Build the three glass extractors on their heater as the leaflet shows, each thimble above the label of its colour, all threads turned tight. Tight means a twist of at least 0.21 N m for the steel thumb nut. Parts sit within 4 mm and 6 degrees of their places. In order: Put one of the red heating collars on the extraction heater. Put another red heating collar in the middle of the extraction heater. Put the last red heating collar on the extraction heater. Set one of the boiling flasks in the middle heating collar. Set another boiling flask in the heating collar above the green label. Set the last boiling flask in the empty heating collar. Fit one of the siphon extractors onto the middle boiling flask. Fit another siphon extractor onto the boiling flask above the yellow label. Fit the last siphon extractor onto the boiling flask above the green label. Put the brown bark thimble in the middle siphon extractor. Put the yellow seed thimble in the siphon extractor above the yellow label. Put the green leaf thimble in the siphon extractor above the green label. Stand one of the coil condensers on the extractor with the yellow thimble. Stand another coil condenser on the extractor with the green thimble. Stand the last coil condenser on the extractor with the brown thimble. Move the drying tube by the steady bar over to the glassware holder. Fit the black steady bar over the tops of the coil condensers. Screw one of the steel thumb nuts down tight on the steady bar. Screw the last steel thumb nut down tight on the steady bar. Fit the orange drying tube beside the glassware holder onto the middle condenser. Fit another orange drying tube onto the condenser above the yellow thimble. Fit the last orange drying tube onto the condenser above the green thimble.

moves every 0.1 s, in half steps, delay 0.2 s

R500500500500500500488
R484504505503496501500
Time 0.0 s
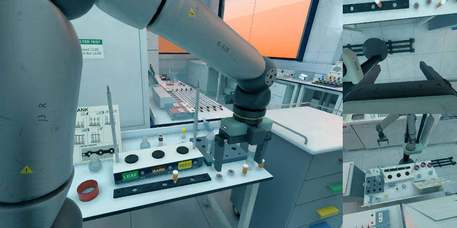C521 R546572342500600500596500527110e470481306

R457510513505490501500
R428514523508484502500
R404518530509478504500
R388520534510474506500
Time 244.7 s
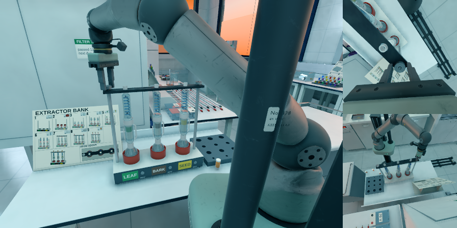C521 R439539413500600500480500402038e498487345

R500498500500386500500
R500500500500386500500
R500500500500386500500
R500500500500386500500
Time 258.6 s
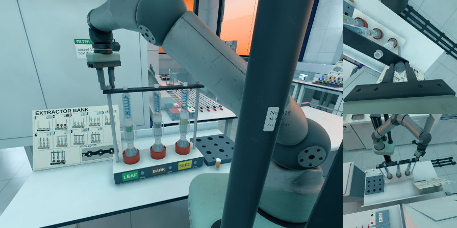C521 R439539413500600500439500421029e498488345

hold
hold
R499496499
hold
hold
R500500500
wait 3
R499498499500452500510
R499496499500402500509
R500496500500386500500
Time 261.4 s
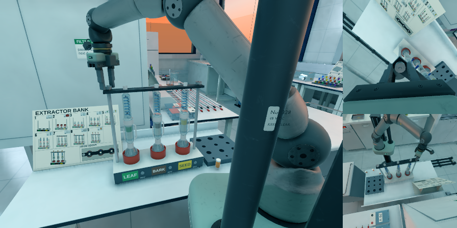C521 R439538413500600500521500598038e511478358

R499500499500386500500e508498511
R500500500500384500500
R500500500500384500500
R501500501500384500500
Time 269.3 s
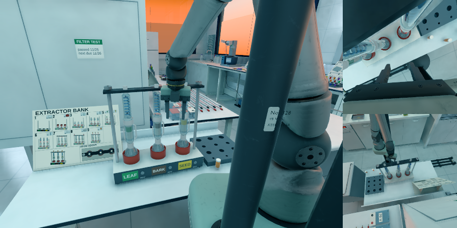C521 R508571411500600507600500490052e542458343

R582580523497496500500
R585578523497496500500
R588576523497494500500
R589574521497494500500
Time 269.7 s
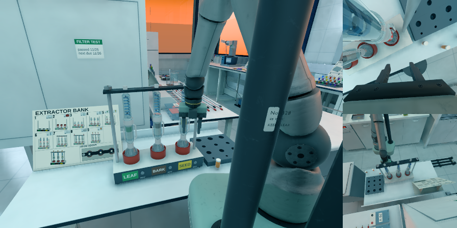C521 R526589417500600505600500493052e536462355

R588570520497494500500
R585564517497494500500
R575554516497494500500
R559542511497496500500
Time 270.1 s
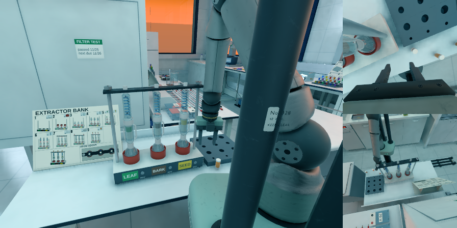C521 R545606421500600502600500498052e539469375

R541528507497498500500
R524516504e511512520
R510506501e501506507
Re499500501
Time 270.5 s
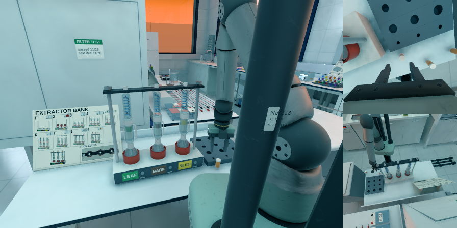C521 R559616424500600500600500501052e547475388

hold
hold
hold
R500530500500498500492
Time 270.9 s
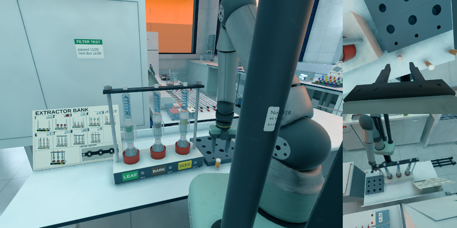C521 R560617424500600500600500501052e547475389

R500560500
R501568501
R500558500
R500544500
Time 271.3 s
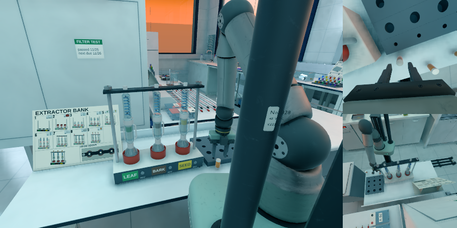C521 R560625424500600500600500502044e549480395

R500530500
R500514500
hold
hold
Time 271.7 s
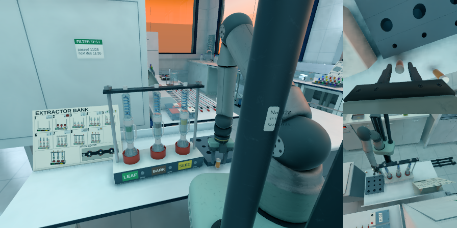C521 R560634424500600500600500502044e553487403

hold
R500500500500502500460
R500500500500500500460
R500500500500500500467
hold
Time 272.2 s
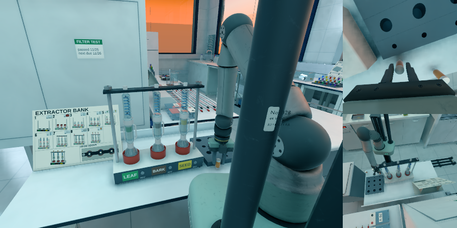C521 R560634424500600500600500501022e554487404

R500490500
R500472500
R500456500
R499446499
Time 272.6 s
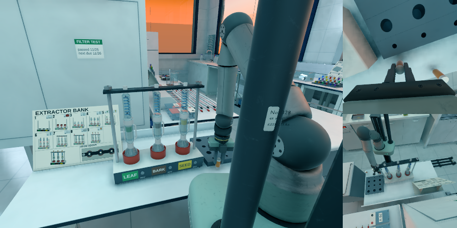C521 R560632424500600500600500501022e553487403

R492432497500498500500
R480414494500494500500
R467402487499492499500
R456400484499492499500e466446395
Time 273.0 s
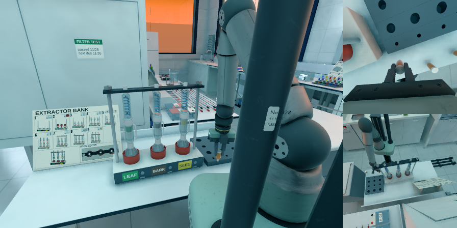C521 R559619424500600500600500502022e549478393

R449400483500490500500e482450394
R446398483500490500500e504452397
R446396483499492499500
R446398483499492499500
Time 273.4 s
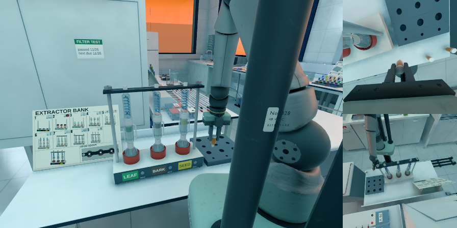C521 R549596420500600501600500510022e543465370

R446398483500492500500
R448396484500494500500
R446396486499494499500
R446398486497492500500
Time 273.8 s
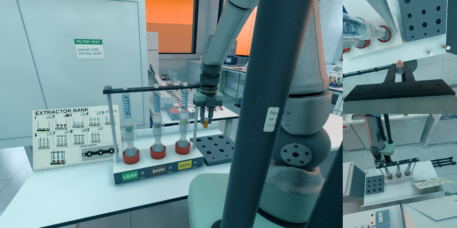C521 R537573416500600501599500515022e552457351

R442398487499494501500
R439400490500496500500
R432404497
R428408504
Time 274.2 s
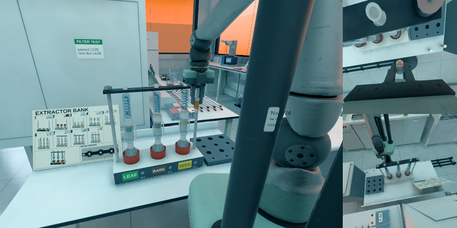C521 R525550413500600500598500520022e564454342

R421414514500504500500
R415424525500508500500
R408440538500512500500
R407458548499518501500e405524535
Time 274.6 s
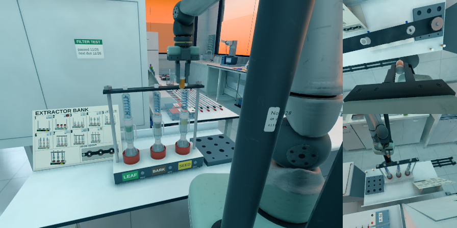C521 R510530415500600500598500518022e561454341

R415476551499518501500e407530537
R428494544501516501500
R450508532501512501500
R473516518
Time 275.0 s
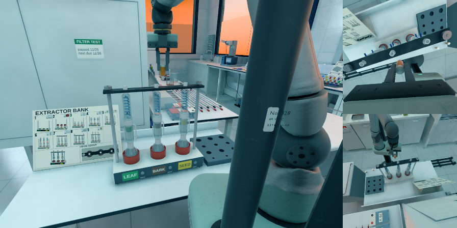C521 R491522425500600499600500506022e543459349

R489516508500502500500
hold
hold
hold
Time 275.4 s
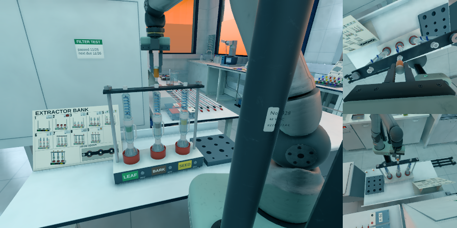C521 R486525428500600500600500501022e535462353

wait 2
R500502500
R499504499
R499506499
R500506500
R500508500
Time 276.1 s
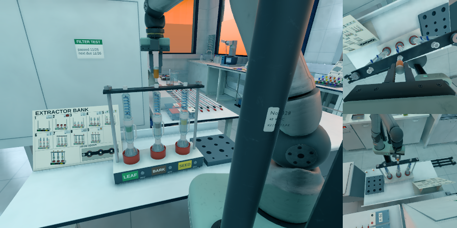C521 R486525428500600499600500502022e535462353

R500510500
R500510500
R500510500
R500510500
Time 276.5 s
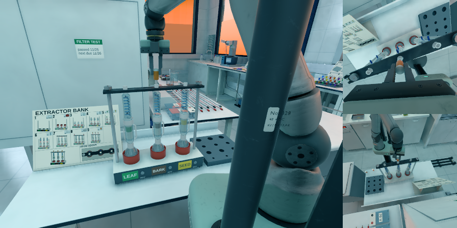C521 R486527428500600500600500502022e535462353

R500510500
R500510500
R500510500
R500510500
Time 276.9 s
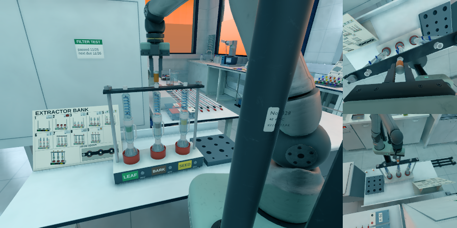C521 R486529428500600500600500502022e535462353

R500510500
R500508500
hold
hold
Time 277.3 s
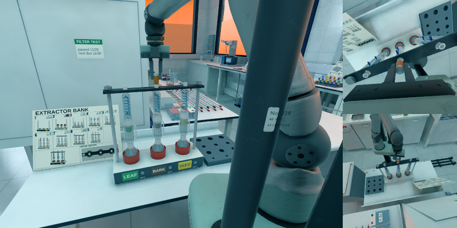C521 R486532428500600500600500502022e534462353

R500502500500500500522
hold
hold
hold
hold
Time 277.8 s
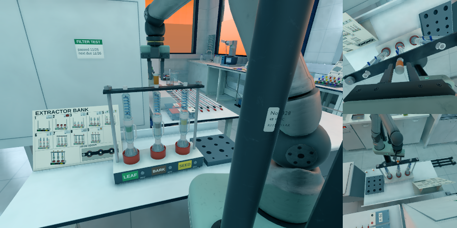C521 R486532428500600500600500502044e534462353

hold
R500474497
R499446490503498500500
R499440473506492500500
R499450456510486501500
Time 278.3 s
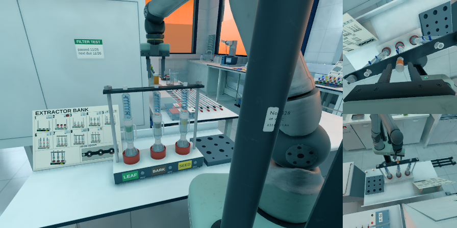C521 R485528428500600500600500502044e535462353

R497474438513482501500
R500496424516480501500
R511520424516482501500
R531536432514488503500
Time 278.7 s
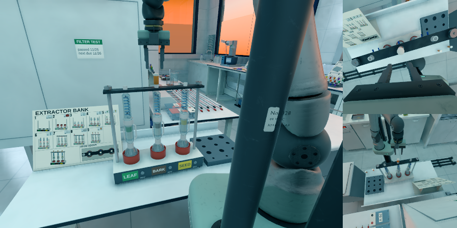C521 R485520416499600508599500513044e544458345

R554554449510498501500
R574566466507508501500
R586570485501516501500
R593572497497522500500
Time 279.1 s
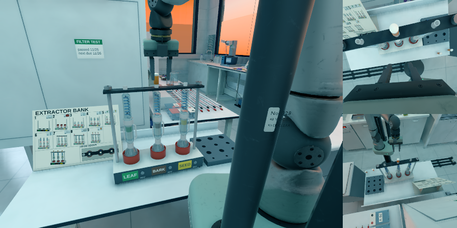C521 R494529403497598518598500519044e563454338

R595574507496526499500
R595572513496526499500e531502500
R595570516497526500500
R595570516497528500500
